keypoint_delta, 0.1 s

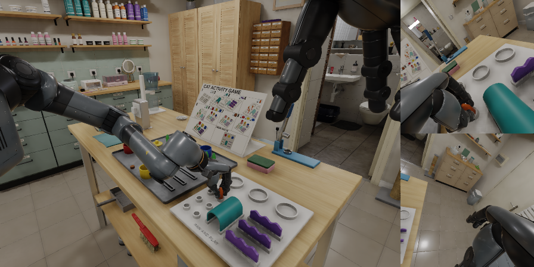R 132 55 203, 0 100 -1, 99 0 12, 96, tips 17 -13 122, 29 106 123, 6 107 125, -18 107 121. L 56 414 537, 9 100 2, -75 8 -65, 5, tips 16 -36 123, 24 -58 125, 6 -56 124, -14 -43 56. Camera 1319, -1 38 93, 100 1 0

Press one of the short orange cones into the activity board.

R500500499500500501500500501 L499513499503499502496500496t507462479i498525488m500519489r500501501
